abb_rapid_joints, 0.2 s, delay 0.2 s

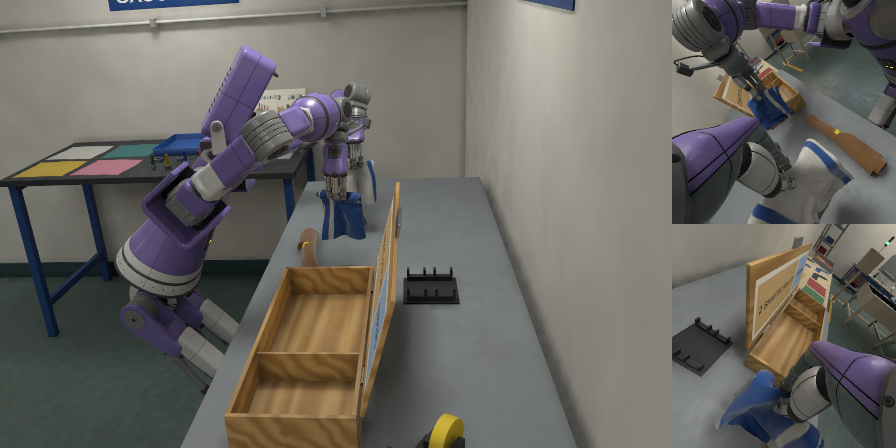R joints 160 19 -105 96 -63 112 -21, 453 -71 1098, 0 17 -99, 0 -99 -17, 0, tips 14 38 124, 19 54 126, 4 52 126, -13 48 122. L joints 121 61 -58 99 123 -95 -42, 443 218 1098, 0 0 -100, 0 100 0, 0, tips 16 -38 125, 21 -53 126, 5 -50 126, -12 -47 122. Torso joints 362. Base. Camera 691 -1601 1628, -16 92 -37, 99 14 -6
T_ROB_R: MoveAbsJ [160.1,18.9,-105.2,95.6,-63.1,111.6,-21.1], vmax, fine, tool0;
T_ROB_R: g_MoveTo 0.3;
T_ROB_R: Set_thumb [13.7,37.5,124.4];
T_ROB_R: Set_index [18.6,53.8,126.1];
T_ROB_R: Set_middle [3.7,51.8,125.8];
T_ROB_R: Set_ring [-12.9,48.3,122.4];
T_ROB_L: MoveAbsJ [120.9,61.0,-57.5,98.8,123.3,-95.4,-41.6], vmax, fine, tool0;
T_ROB_L: g_MoveTo 0.0;
T_ROB_L: Set_thumb [16.2,-37.6,124.8];
T_ROB_L: Set_index [20.7,-52.6,126.3];
T_ROB_L: Set_middle [5.4,-50.5,125.5];
T_ROB_L: Set_ring [-12.3,-47.0,121.9];
Set_torso [361.8];
Set_base [0.0,0.0,0.0];

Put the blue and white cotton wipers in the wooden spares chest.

T_ROB_R: MoveAbsJ [160.2,19.1,-105.1,95.8,-63.1,111.6,-21.1], vmax, fine, tool0;
T_ROB_R: g_MoveTo 0.0;
T_ROB_R: Set_thumb [18.9,69.9,108.6];
T_ROB_R: Set_index [19.8,33.1,116.8];
T_ROB_R: Set_middle [4.7,41.5,120.3];
T_ROB_R: Set_ring [-12.6,47.0,121.9];
T_ROB_L: MoveAbsJ [120.9,61.0,-57.5,98.9,123.3,-95.4,-41.4], vmax, fine, tool0;
T_ROB_L: Set_thumb [19.0,-70.3,109.3];
T_ROB_L: Set_index [18.9,-32.3,116.9];
T_ROB_L: Set_middle [4.8,-41.6,121.0];
T_ROB_L: Set_ring [-12.3,-46.9,121.9];
Set_base [-6.2,-71.7,0.2];
